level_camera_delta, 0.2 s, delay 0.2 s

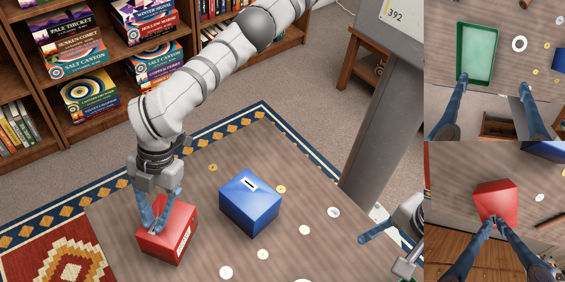R -139 687 371, -12 95 -28, 92 0 -40, 10. L 296 631 247, 0 100 0, -55 0 84, 124. Camera 790, -2 76 65, 100 3 0

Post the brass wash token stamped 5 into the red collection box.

R500493500 L500500500
